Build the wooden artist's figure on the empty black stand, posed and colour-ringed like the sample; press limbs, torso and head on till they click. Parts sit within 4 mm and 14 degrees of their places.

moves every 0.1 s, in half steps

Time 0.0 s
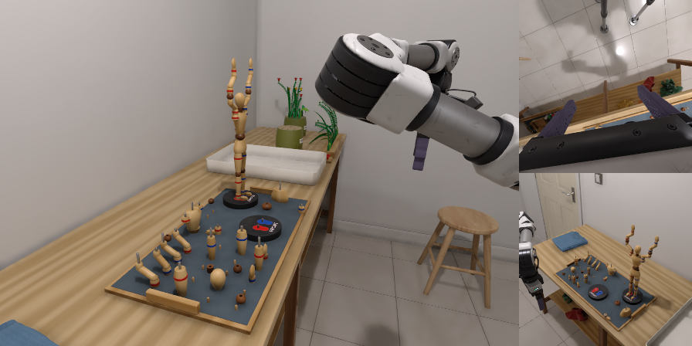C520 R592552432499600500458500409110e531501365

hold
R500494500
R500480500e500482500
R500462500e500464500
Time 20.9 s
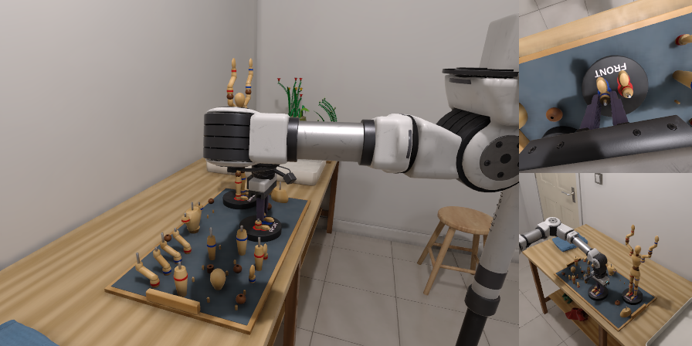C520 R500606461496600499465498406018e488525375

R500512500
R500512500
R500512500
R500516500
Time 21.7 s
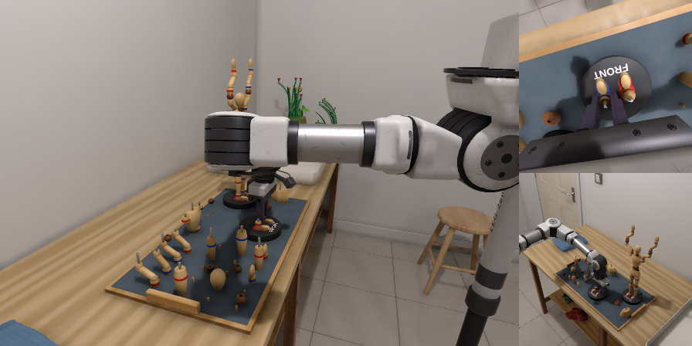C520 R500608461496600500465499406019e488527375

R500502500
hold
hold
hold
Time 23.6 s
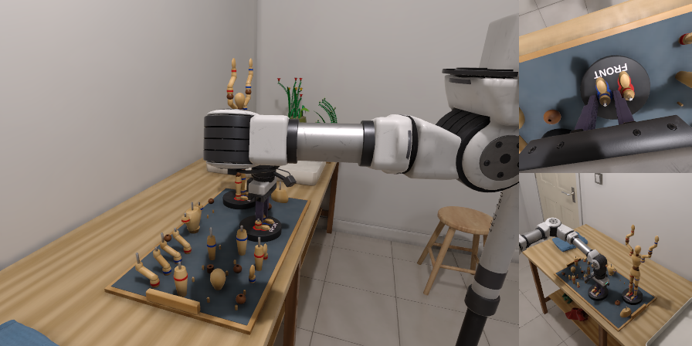C520 R500607461496600499465498406029e488526375

R497448497500498500500
R491444490500496500500
R476446469500490500500
R457446448501482498507
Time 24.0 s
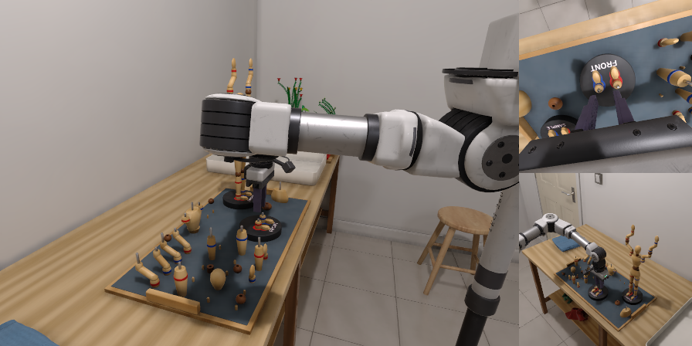C520 R497596457496600499470498405029e488520371

R439446426501472498500
R426444413501466498500
R421450409499462498500
R418462407499458498500
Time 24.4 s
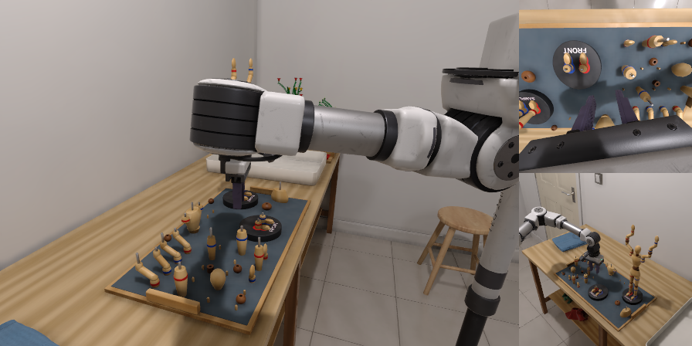C520 R482585440498600500493499400036e488513353

R422488406501458496500
R429512408501462498500
R447530428501472498500
R465532452499482498500
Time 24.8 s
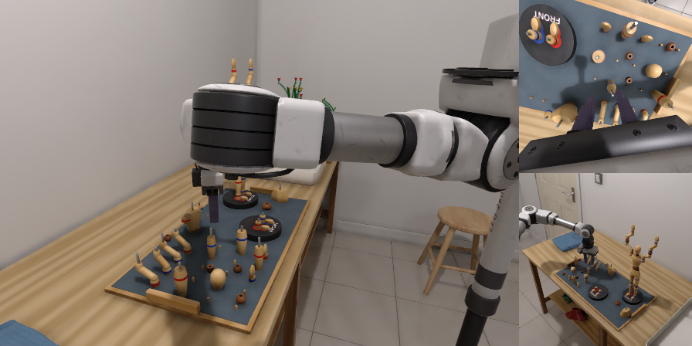C520 R469587423500600500517500401036e492514337

R485522477
R496508493500498500500
hold
R500500500
hold
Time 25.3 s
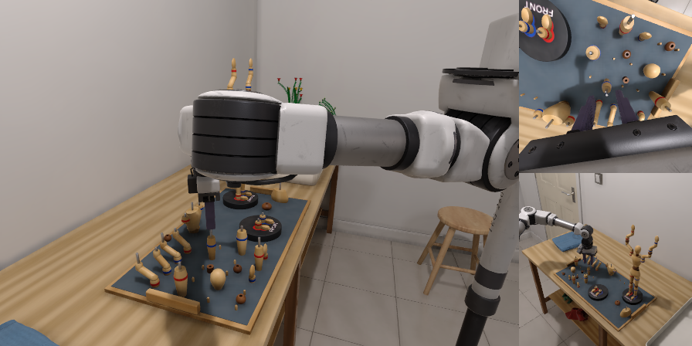C520 R468589421500600500519500402036e492515335

R499510498
R499524498
R501544496
R499558498
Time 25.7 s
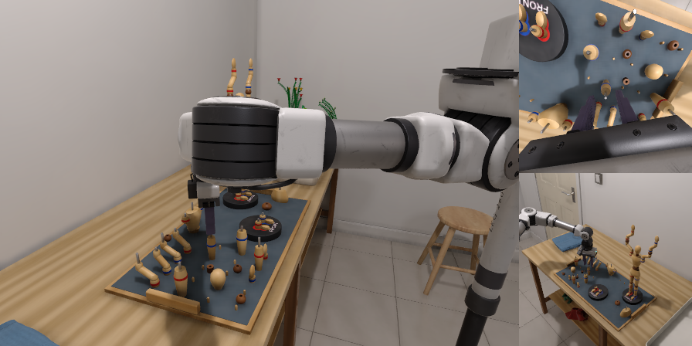C520 R468592421500600500519500402036e492517335

R500562500
R502556501500498500500
R501544502
R501528502
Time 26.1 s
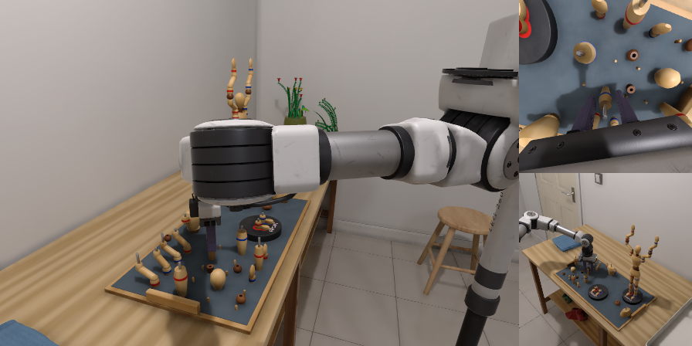C520 R468604421500600500520500402036e491523336

R500514500
R500506500
hold
R500500500
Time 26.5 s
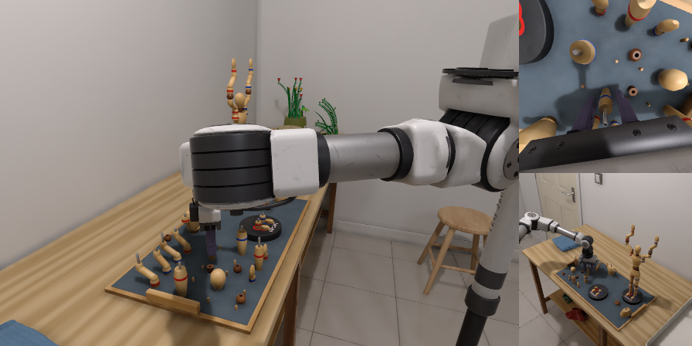C520 R468607421500600500520500402036e491524336

R500498500500500500464
hold
R500500500
hold
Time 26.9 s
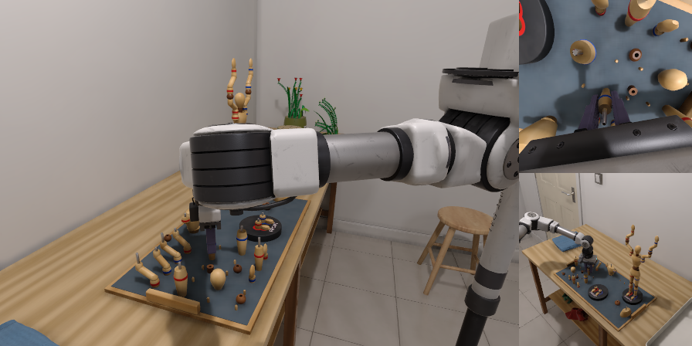C520 R468607421500600500520500402022e491524336

hold
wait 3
R500484500
R500468500
R503454503
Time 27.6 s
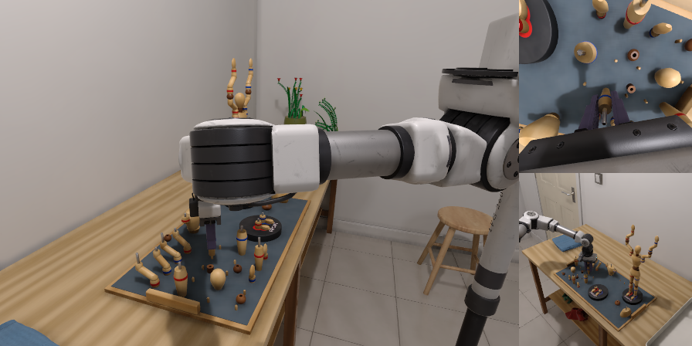C520 R468603421500600500520500402021e491522336

R510454512
R527458536
R545466560
R563466586499500498500
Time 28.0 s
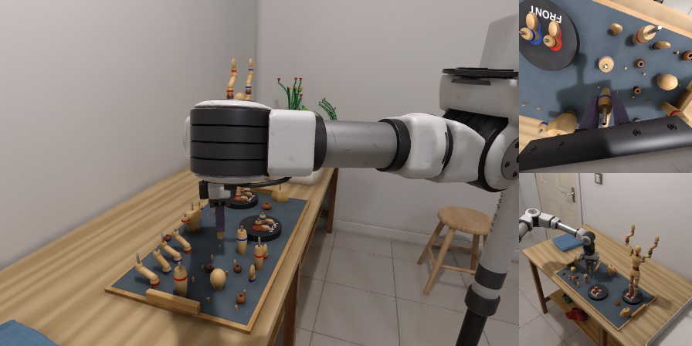C520 R473595427500600500520500402021e490518340

R574468601e484496586
R582474609
R584484609501500498500
R582492595
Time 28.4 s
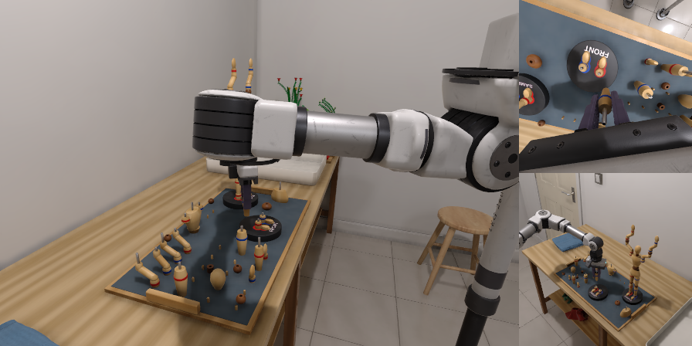C520 R489590449501600500520500402021e488517359

R573496577501500498500
R552508547
R528518525
R511518509
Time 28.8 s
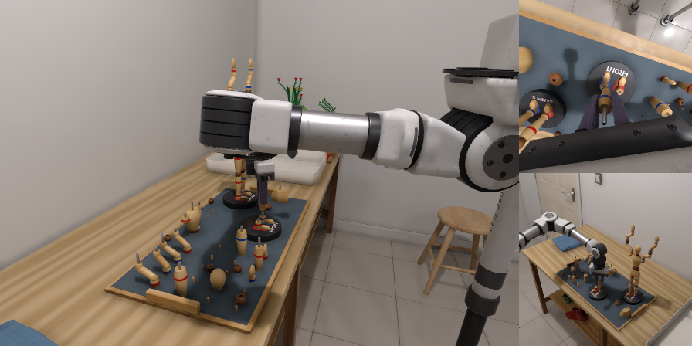C520 R500592460502600501520500402021e488518371

hold
hold
hold
R498502501
R499506502503500503500
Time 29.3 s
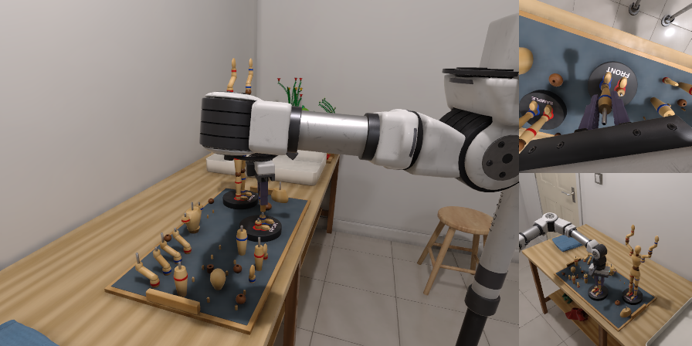C520 R500593461502600501520501402021e488519371

R499510504
R499510502503500503500
R501512502
R500512500
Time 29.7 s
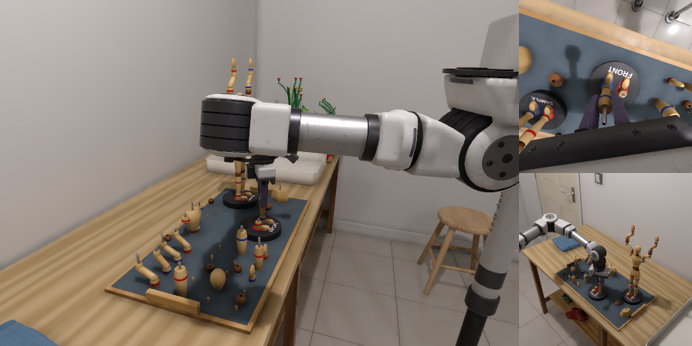C520 R500595461500600503520503402021e488520371

R500512500
R500512500
R500512500
R500512500
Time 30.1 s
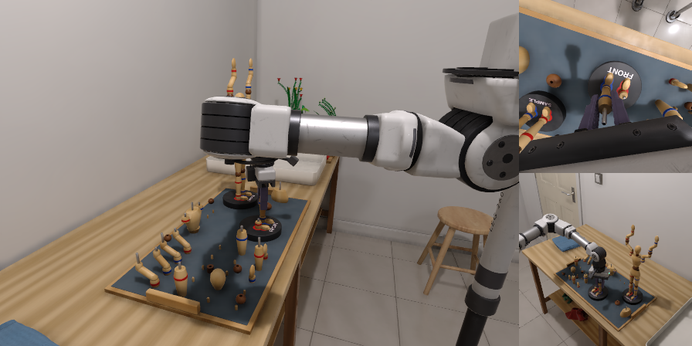C520 R500597461500600503520503402021e488521371

R500518500
R500520500
R500502500
hold
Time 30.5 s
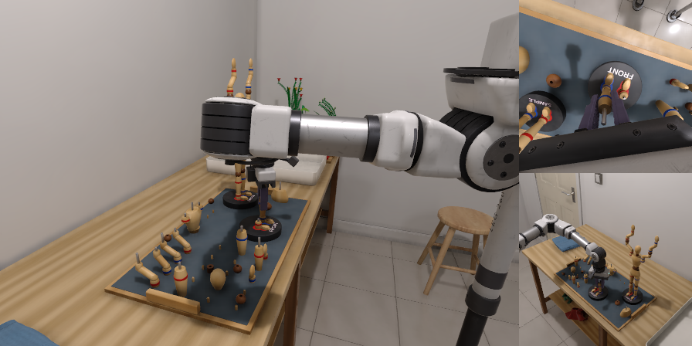C520 R500597461500600503520503402021e488521371

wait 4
R500498500
R500496500
hold
hold
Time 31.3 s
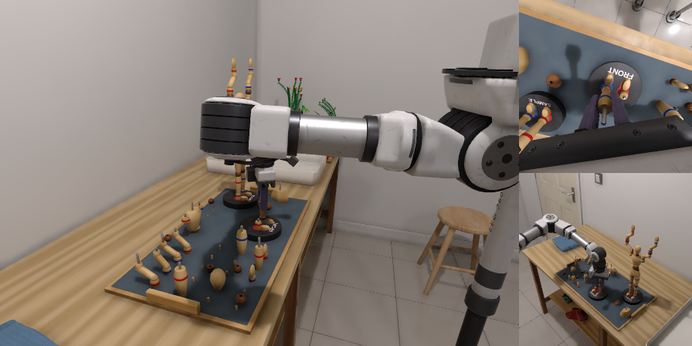C520 R500597461500600503520503402021e488521371

R500496500500500500511
hold
hold
hold
hold
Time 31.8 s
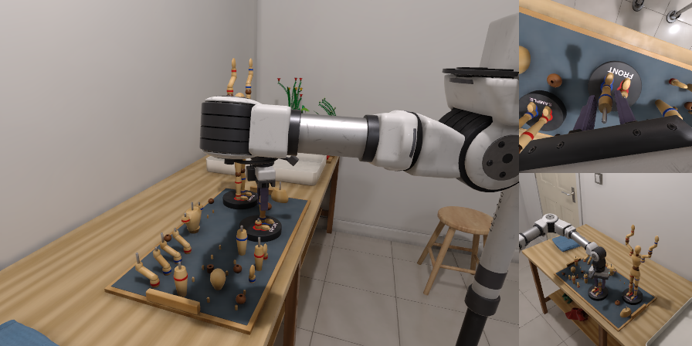C520 R500596461500600503520503402032e488520371

hold
R500492500
R500478500
R500454500
R499428498
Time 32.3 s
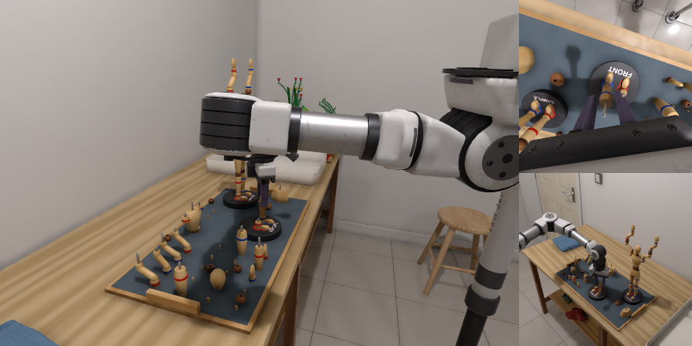C520 R500592461500600503520503402032e488518371

R498418492498498501500
R497426482498496501500
R496446457498490499503
R494466425498482499500
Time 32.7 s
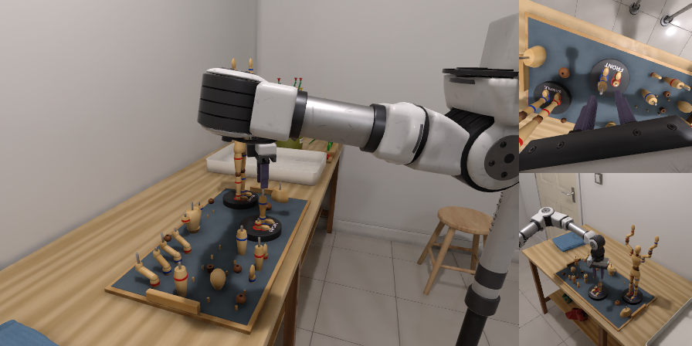C520 R500578459500600502522502402032e488510366

R493484398498474499504
R493498385500470500500
R496512382500466500500
R497526384498464499500
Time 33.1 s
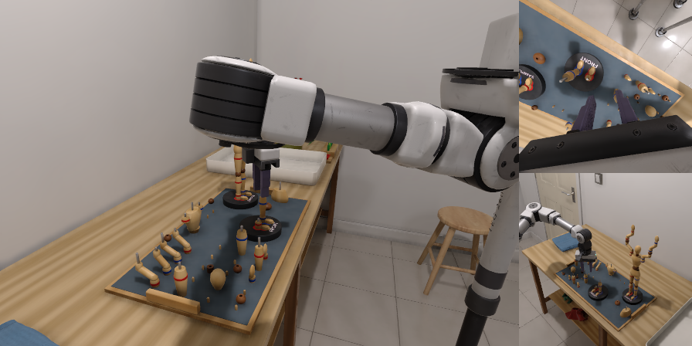C520 R499576435500600502542502409036e491507344

R499538392498464499500
R499550404498464499500
R498550423498470499500
R496544445498480499500
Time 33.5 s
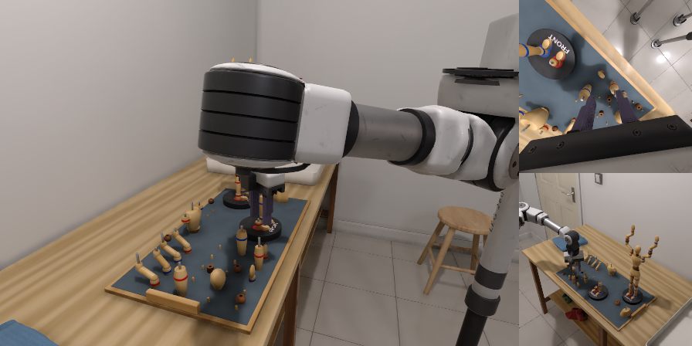C520 R498585416500600501563501422036e496509326

R495530468
R496514487
R499502498500500500500
hold
hold
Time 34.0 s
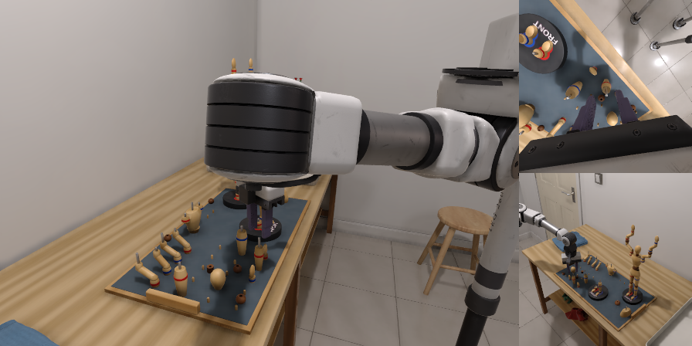C520 R498589411500600500566500425036e498511323

R499516498
R499536496
R499554496
R500562500
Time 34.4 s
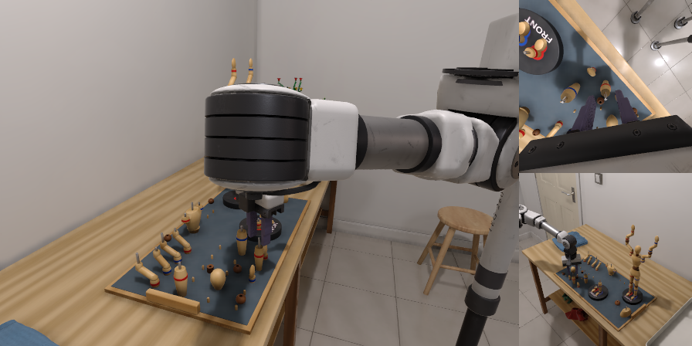C520 R497595411500600500566500425036e497514323

R501562502
R501554502
R500536500
R500520500
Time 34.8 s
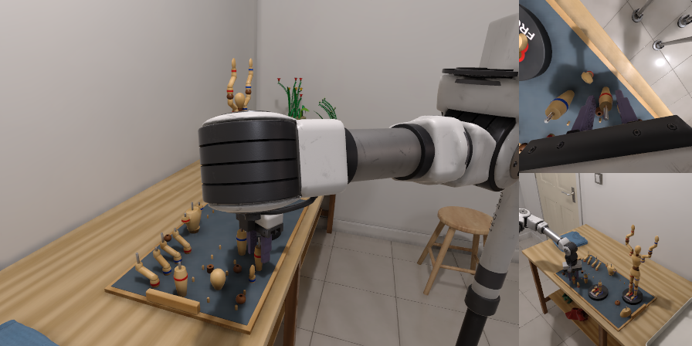C520 R497605411500600500566500424036e496519325

R500508500
hold
hold
R500500500500498500464
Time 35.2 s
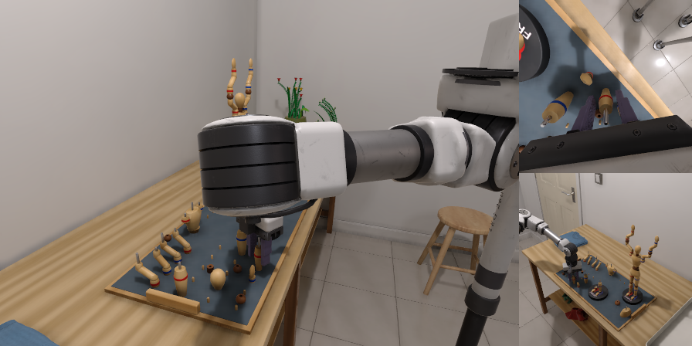C520 R497607411500600500566500424036e496520325

hold
hold
hold
hold
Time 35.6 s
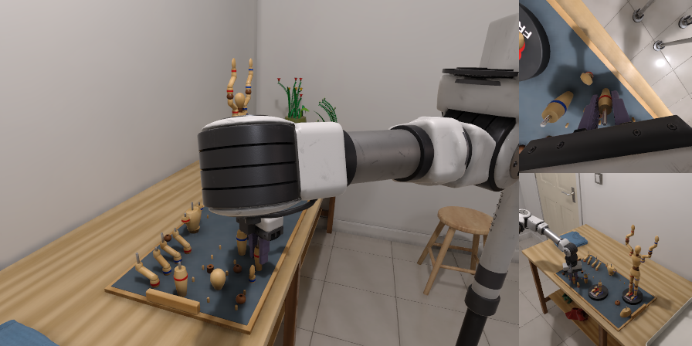C520 R497607411500600500566500425022e496520325

hold
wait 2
R499484498
R500468500
R500448506e503480497
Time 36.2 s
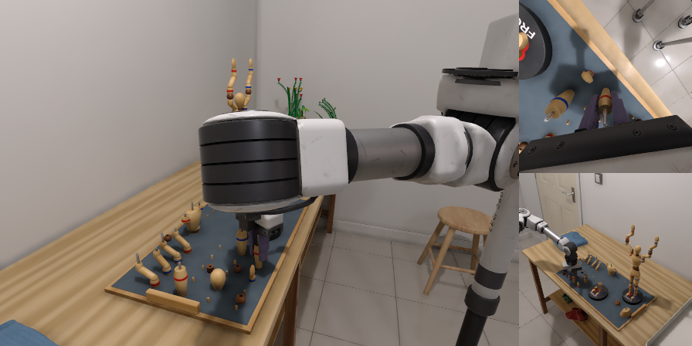C520 R497604411500600500566500425021e496518324

R501440518
R500440550
R500446584
R497456611
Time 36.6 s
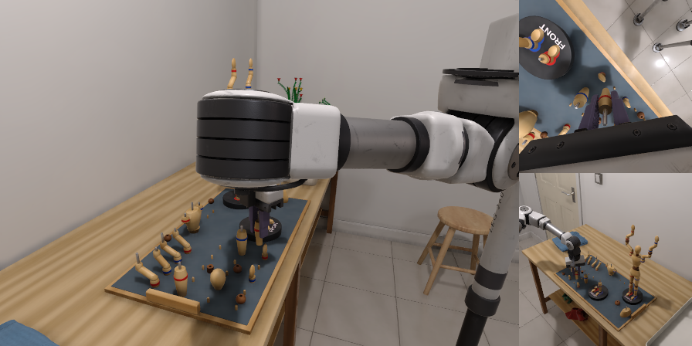C520 R497592420500600500566500425021e493514331

R496464622501500498500
R498478621
R500490613503500497500
R500504585
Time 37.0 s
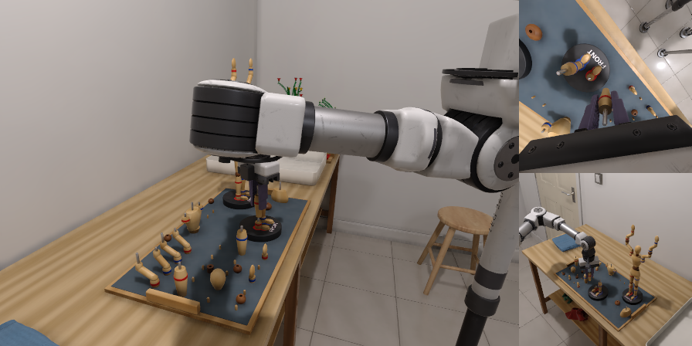C520 R497587441502600501566499425021e488514354

R501514554
R501526525
R500532508
R499522502
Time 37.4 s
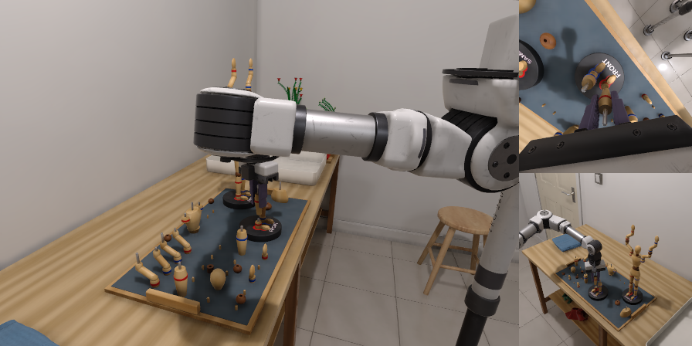C520 R497591451502600501566500425021e488517362

R500510500
hold
hold
hold
R500500500499500502500
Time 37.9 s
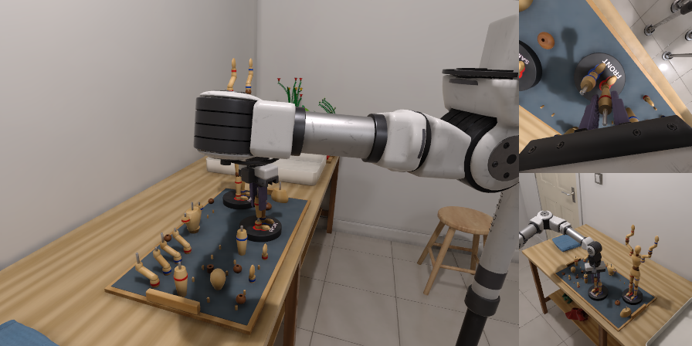C520 R497593452502600502566500425021e487518362

R501504502500500506500
R501508502500500508500
R501510502
R500510500
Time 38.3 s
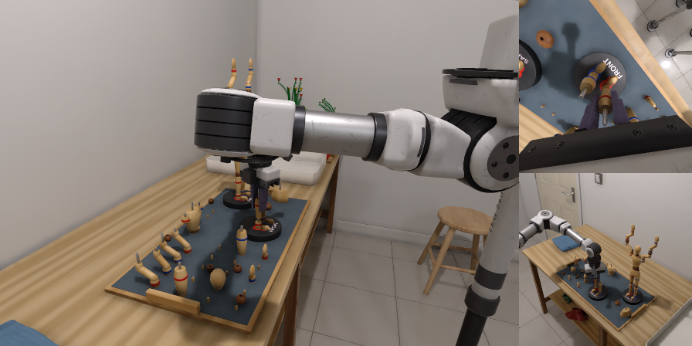C520 R497594452498600502566503425021e487517363

R500512500
R500514500
R500514500
R500512500
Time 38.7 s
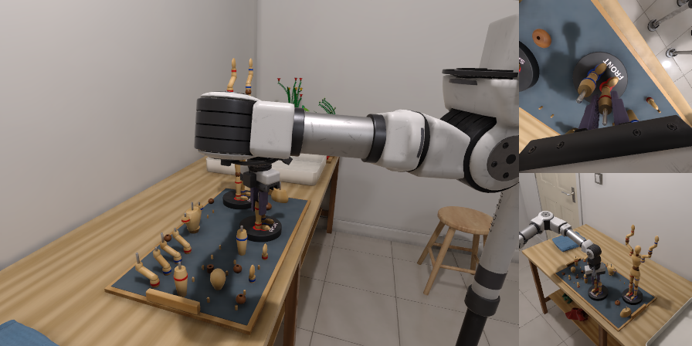C520 R497597452498600502566503425021e487518363

R500512500
R500516500
R500520500
R500502500
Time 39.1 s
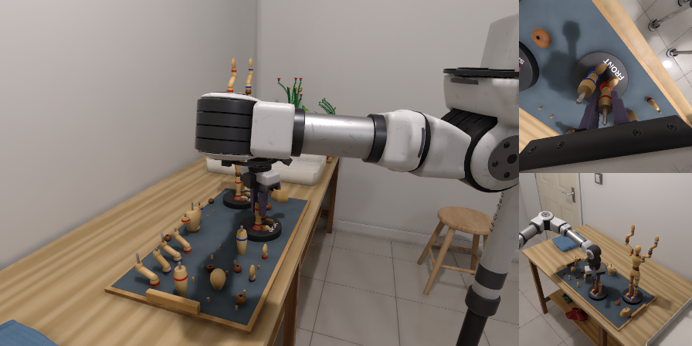C520 R497597452497600502566503425021e487519363

hold
hold
hold
hold
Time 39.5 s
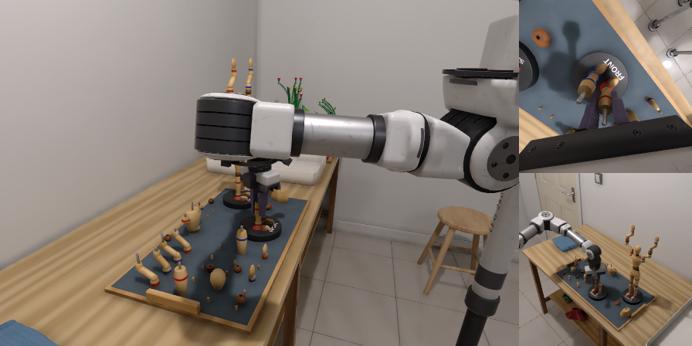C520 R497597452498600502566503425021e487519363

hold
R502498499
R502496499
hold
hold
R500500500500500500500
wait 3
R500500500500500500511
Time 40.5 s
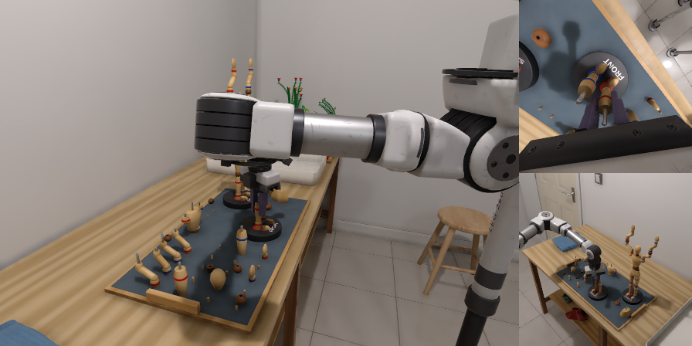C520 R497597452498600502566503425021e487518363

hold
hold
hold
hold
hold
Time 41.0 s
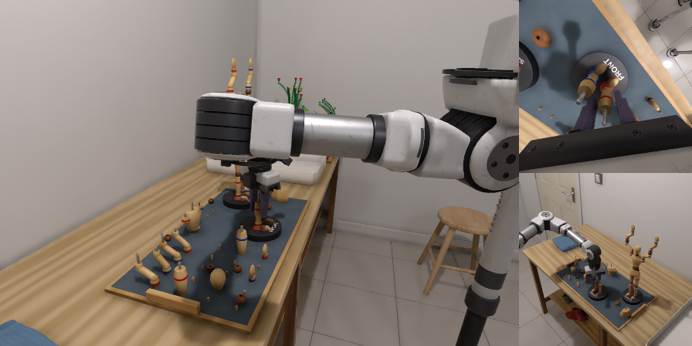C520 R497597452497600502566503425032e487518363

R500492500
R500474500498500499500
R499448498
R499422498
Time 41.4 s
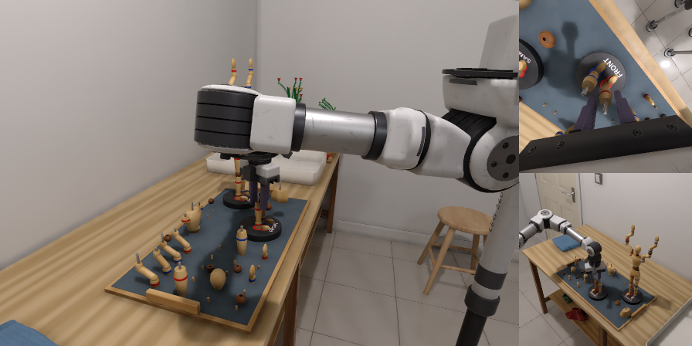C520 R497590452498600501566502425032e488516363

R491412497500496500500
R472426491500490500500
R443454484500482500500
R409482475499474498500
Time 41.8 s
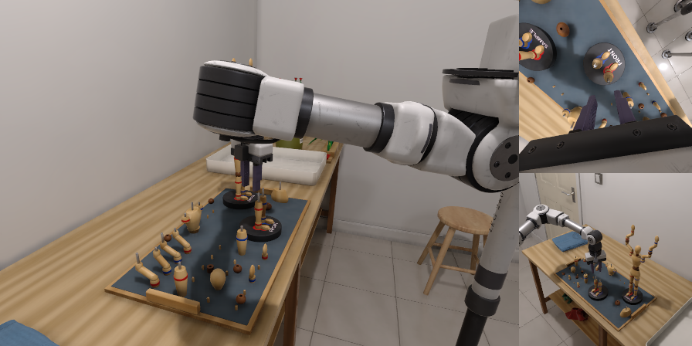C520 R492577450498600501571502429032e489508359

R385502471499466498503
R375518472499462498500
R376528474500458500500
R377536480500456500500
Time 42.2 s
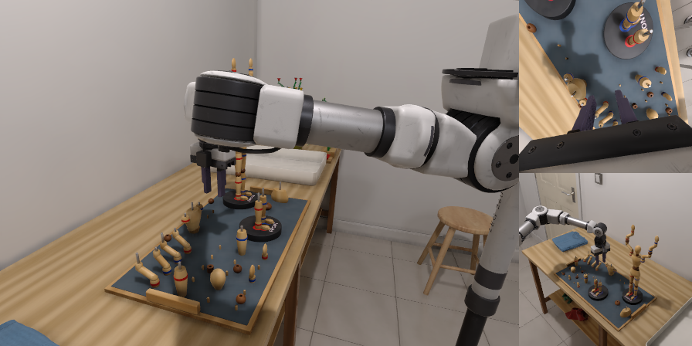C520 R465580444499600501588501453035e488511356

R377542486500454500500
R379546492499452498500
R386552494498454501500
R406564492498462501500
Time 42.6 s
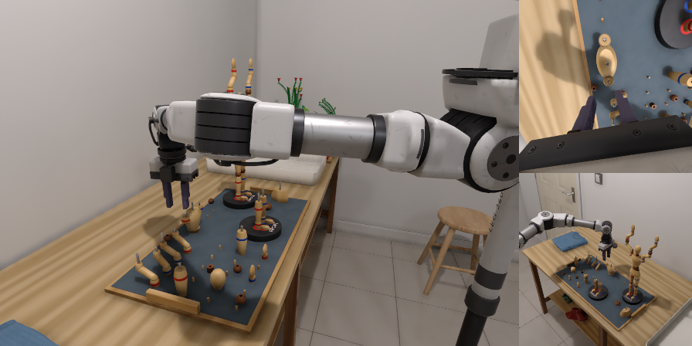C520 R444588442500600500598500480035e487518363

R435574492498472501500
R467572495500484500500
R492558500
R501530502501498502500
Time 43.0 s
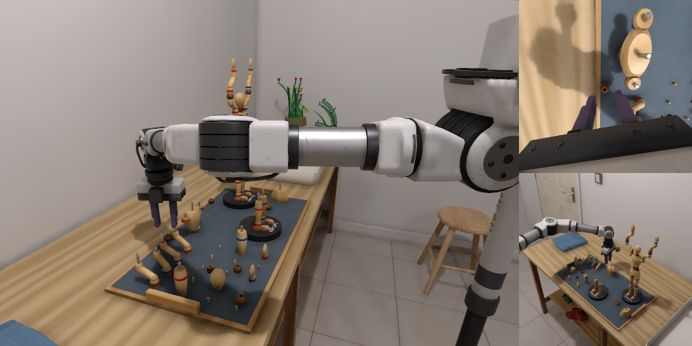C520 R435602441501600500600499493035e487527368

hold
R500500500
hold
R500502500
R500512500
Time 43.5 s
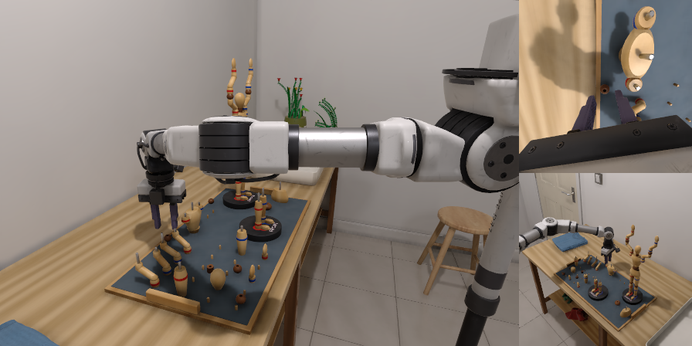C520 R435602441500600500600500494035e487527368

R500528500
R500538500
R500540500
R501532502
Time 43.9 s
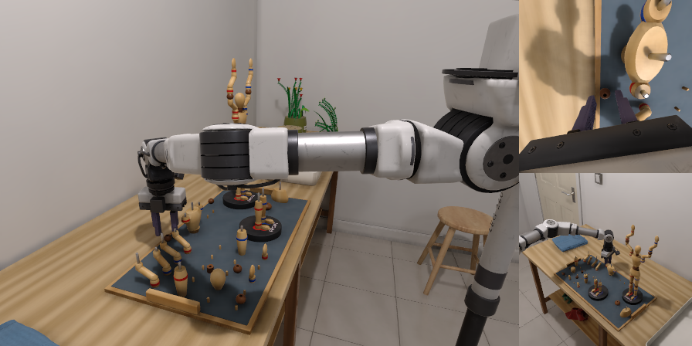C520 R435609440500600500600500494035e488531369

R501524502
hold
hold
R500500500500500500465
